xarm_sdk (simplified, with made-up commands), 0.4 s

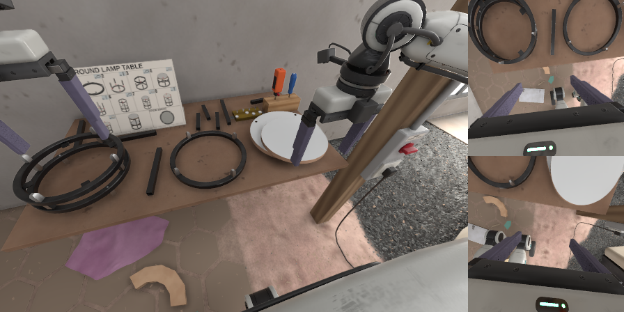R 372 -312 856, 0 1 -100, 0 -100 -1, 128. L 485 218 944, 1 0 -100, 0 -100 0, 128. Base. Head -17 47. Camera 146 -23 1167, 66 -20 -73, -29 -96 0
right.set_servo_cartesian([372.0, -312.4, 856.2, -179.7, 0.0, 0.0])
right.set_gripper_position(850)
left.set_servo_cartesian([485.5, 217.9, 943.8, 179.8, -0.4, 0.0])
left.set_gripper_position(850)
base.move(0.0, 0.0, 0.0)
head.move(-16.7, 46.9)

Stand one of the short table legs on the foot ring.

right.set_servo_cartesian([371.8, -316.5, 856.2, -180.0, 0.0, 0.0])
left.set_servo_cartesian([466.8, 268.3, 971.9, 180.0, 0.0, 0.0])
